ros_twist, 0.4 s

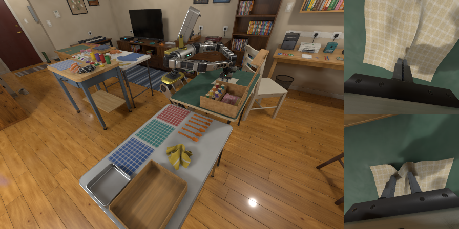R 454 135 13, 0 0 -100, -99 -11 0, 32. L 433 304 13, 0 0 -100, -99 -10 0, 2. Base. Camera 899 -1179 728, -52 57 -63, 78 63 -7

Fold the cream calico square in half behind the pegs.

right_twist: {linear: {x: -0.002, y: 0.002, z: -0.003}, angular: {x: 0.01, y: -0.01, z: 0.00}}
right_gripper: {position: 0.044}
left_twist: {linear: {x: 0.000, y: 0.000, z: 0.000}, angular: {x: 0.00, y: 0.00, z: 0.00}}
left_gripper: {position: 0.004}
cmd_vel: {linear: {x: 0.000, y: 0.000}, angular: {z: 0.000}}
